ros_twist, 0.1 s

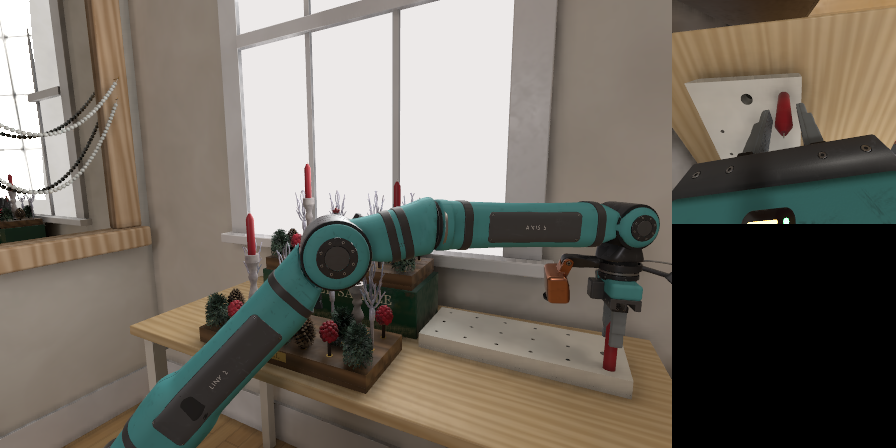R 708 -707 105, 0 0 -100, -97 -26 0, 35. Camera -162 -694 445, 78 60 -15, 61 -79 -2

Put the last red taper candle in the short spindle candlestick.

twist: {linear: {x: 0.000, y: 0.000, z: 0.000}, angular: {x: 0.00, y: 0.00, z: 0.00}}
gripper: {position: 0.010}
